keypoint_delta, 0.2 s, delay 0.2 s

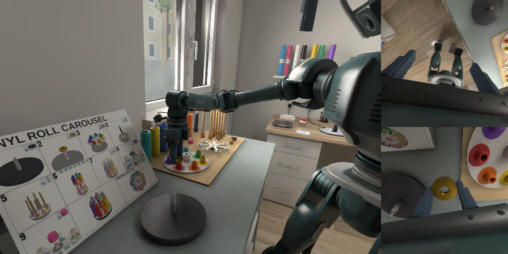R -38 315 658, 1 100 -1, 31 0 95, 47. L 210 -77 311, 0 100 0, -32 0 95, 110. Base. Camera 426, 1 29 96, 100 -4 0

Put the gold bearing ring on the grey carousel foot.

R482496399517499506485500490 L500500500500500499500500499 B500500500
